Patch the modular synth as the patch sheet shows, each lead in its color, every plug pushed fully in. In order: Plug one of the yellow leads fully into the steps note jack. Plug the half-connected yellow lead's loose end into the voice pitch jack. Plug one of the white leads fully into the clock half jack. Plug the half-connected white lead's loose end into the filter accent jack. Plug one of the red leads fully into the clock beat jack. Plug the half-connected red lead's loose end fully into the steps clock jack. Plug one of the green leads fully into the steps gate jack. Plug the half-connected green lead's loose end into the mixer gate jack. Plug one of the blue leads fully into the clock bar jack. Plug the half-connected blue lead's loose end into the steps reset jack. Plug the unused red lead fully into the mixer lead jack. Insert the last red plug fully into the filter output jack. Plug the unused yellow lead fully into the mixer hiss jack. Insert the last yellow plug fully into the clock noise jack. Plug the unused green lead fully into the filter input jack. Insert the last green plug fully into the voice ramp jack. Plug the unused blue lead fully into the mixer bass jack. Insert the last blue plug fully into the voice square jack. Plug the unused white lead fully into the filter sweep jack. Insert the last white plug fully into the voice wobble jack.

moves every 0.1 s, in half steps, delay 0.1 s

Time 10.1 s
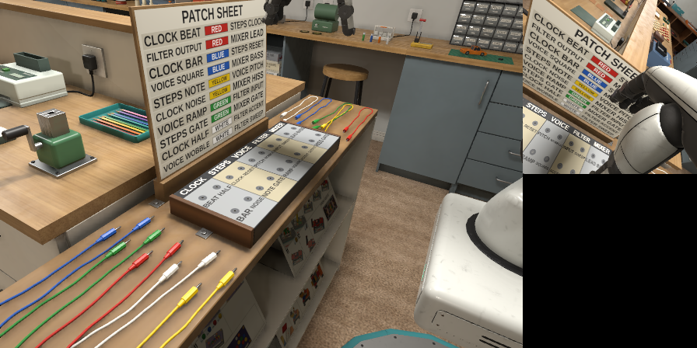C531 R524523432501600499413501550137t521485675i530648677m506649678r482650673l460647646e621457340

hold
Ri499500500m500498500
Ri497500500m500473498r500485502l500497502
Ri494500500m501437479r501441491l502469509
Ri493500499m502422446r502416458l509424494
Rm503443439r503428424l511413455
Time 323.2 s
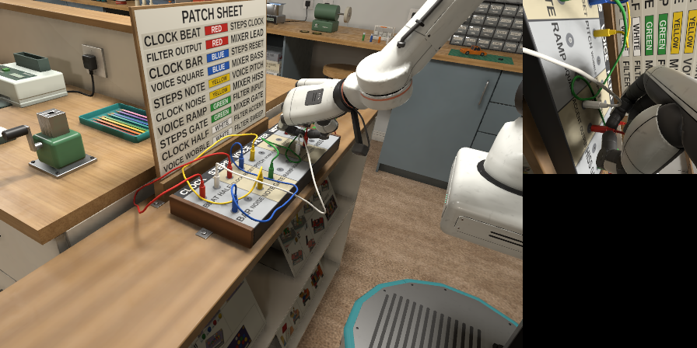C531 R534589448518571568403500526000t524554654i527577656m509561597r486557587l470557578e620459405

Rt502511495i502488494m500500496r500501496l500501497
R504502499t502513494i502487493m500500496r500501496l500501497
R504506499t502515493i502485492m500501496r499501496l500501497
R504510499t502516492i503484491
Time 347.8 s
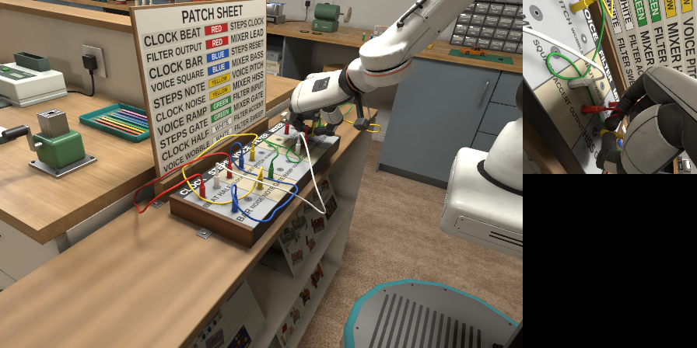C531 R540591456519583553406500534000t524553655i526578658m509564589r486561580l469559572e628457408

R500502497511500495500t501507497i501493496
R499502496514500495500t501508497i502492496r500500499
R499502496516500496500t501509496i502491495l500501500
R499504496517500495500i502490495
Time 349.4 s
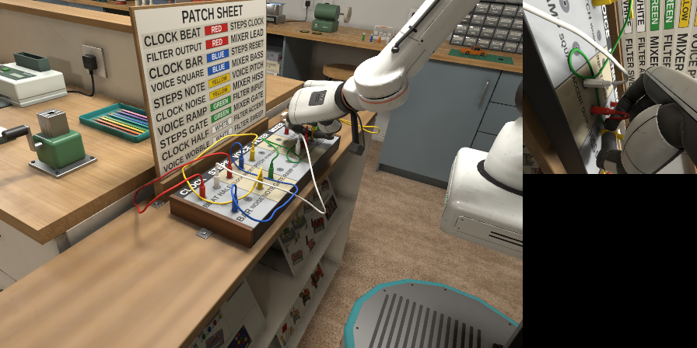C531 R540592455524571567406499534000t524553655i526578658m509564589r486561580l469560572e618459406

R504514502
R504516501
R504518501
R506518503
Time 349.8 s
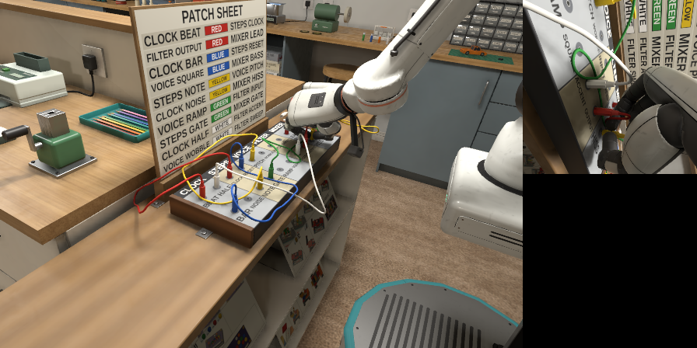C531 R540593455523571567406499534000t522553655i526578658m509564589r486561580l469560572e616460406

hold
hold
hold
R504506501i504481488
R504502501t504513493i503487492m500500503r500499502l501499502
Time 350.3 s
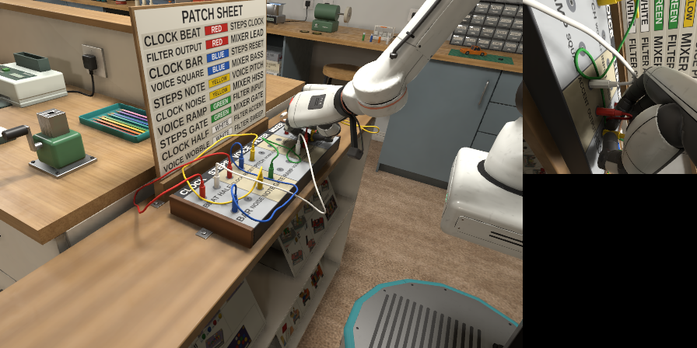C531 R540594455523571567406499534000t522553655i526578658m509564589r486561580l469560572e616460406

Rt503501497i501500496m500495506r500495505l501498503
R504502501t502493500i499509498m500498513r500497508l501497510
Rt501491501i498510499m500499511l501498506
Rt500491501i498510501m500501508r500500505l500499504
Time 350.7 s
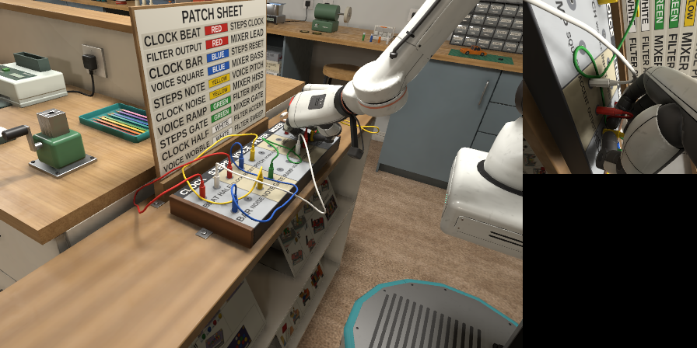C531 R540594455524571567406499534000t525551654i526582655m509560599r486557586l470556579e616460406

R503500500t500497500i499506501r500500503l500500503
Ri499504501m500501503r500500503
Rt500501500m500501502r500500503
Rr500500503l501500502
Ri499500500r500500503
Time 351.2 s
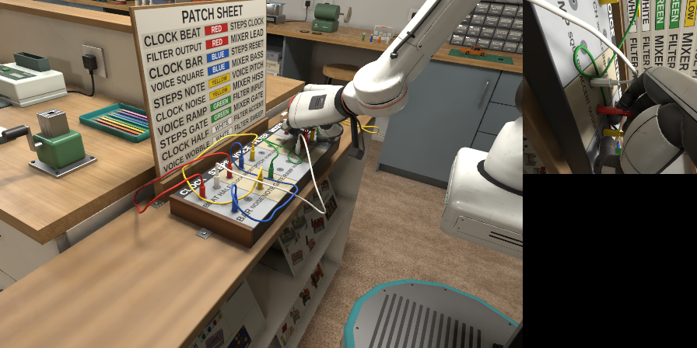C531 R540594455524571567406499534010t524545655i524591657m509562605r486557593l470556584e616460406

Ri500499500l501499501
Ri500498500
R501498501
R501488507i500498500
R501480510
R503478509i500498500
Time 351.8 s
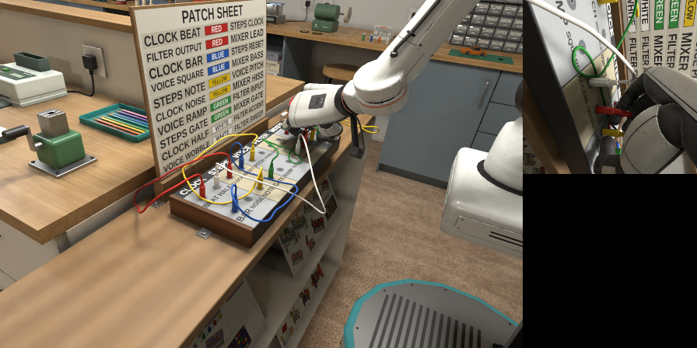C531 R540593456524571567406499534009t524546655i525589657m509562605r486557594l470555585e617460406

R503482509i500499500
R503490506
hold
hold
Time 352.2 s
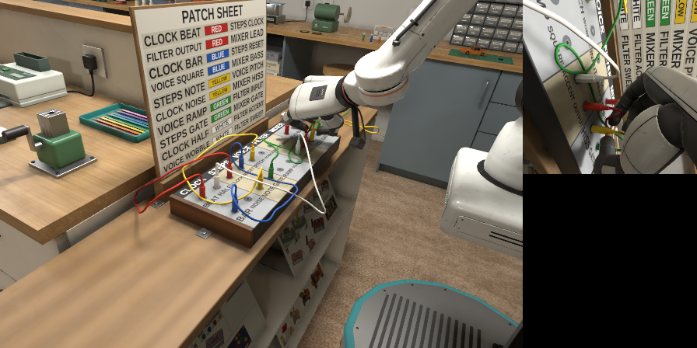C531 R540590457524571567406500534008t525546655i525588657m509562605r486557594l470555585e620459407

hold
hold
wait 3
Rt500503500i501496500
Rt500504500i501495500
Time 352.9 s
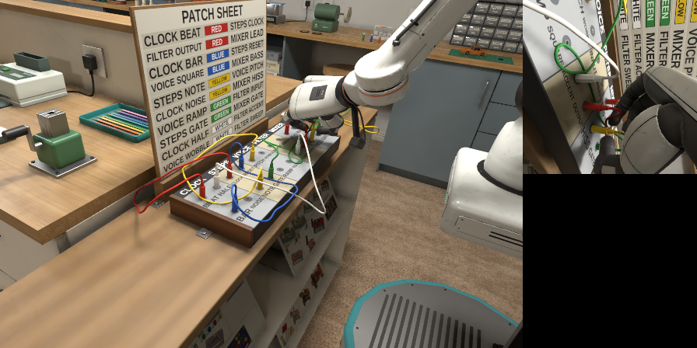C531 R540590457524571567406500534008t525546655i525587657m509562605r486557594l470555585e620459407

Rt500504500i501495500
Rt500503500i500495500
Rt500503500i500495500
Rt500503500i500495500
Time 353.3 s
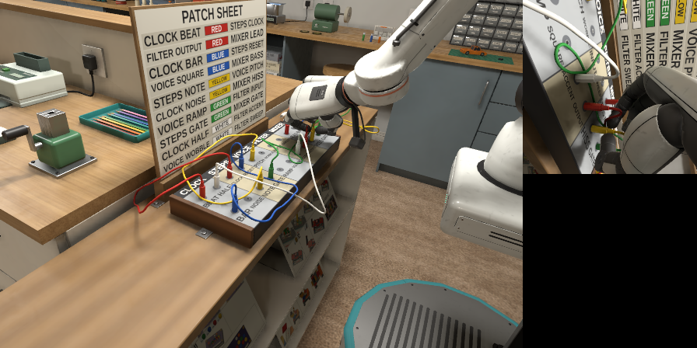C531 R540590457524571567406500534001t525550655i526582657m509562605r486557594l470555585e620459407

Rt500503500i501494500
Rt500499500i501494500
Rt500504498i501495497m500500499r500500499
R503500503t501511495i502490494m500500496r500500496l500501497
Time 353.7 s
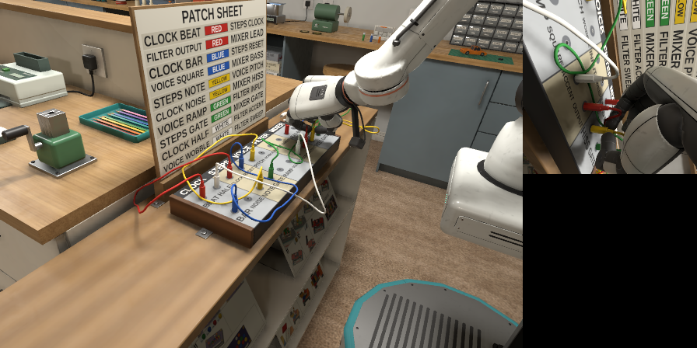C531 R540590457524571567406500534000t524551655i526577658m509562605r486557594l470555585e620459407

Rt502517492i503485490m500499495l501500496
Rt502517492i503484491m500500495r500500496l501501496
Rt502517492i502483490m500500495r500500496l501501496
Ri502483490m500500496r500500496
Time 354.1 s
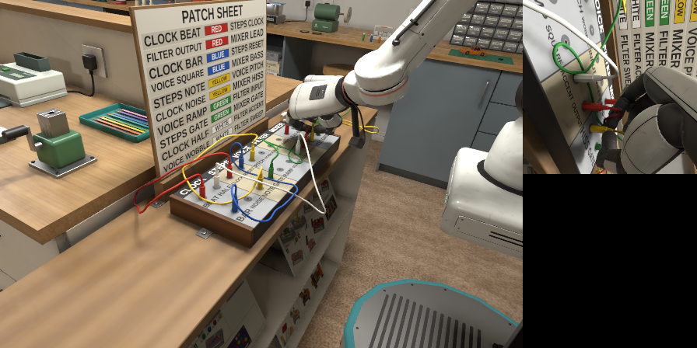C531 R540590457524571567406499534000t525554654i527576656m509562600r486557590l470556581e620459407

Rm500500496r500501496l500501497
Rt502517491m500500496r500501496l500501497
Rm500500496r500501496l500501497
Rm500500496r499501496l500501497
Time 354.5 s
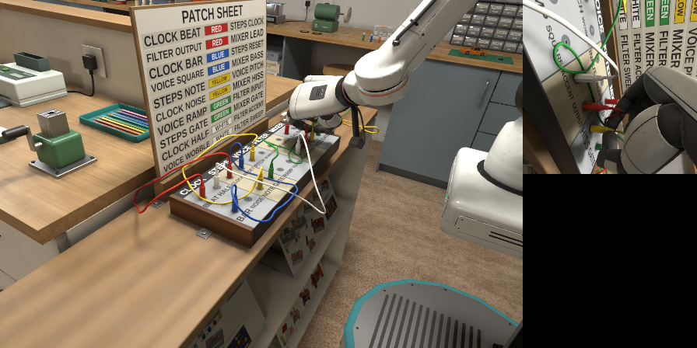C531 R540590457524571567406499534000t524554654i526576656m509562594r486558584l470558576e620459407

Rm500501496r499501497l500501497
hold
Rm500502498r500502498l500501498
R503500500
R504502499
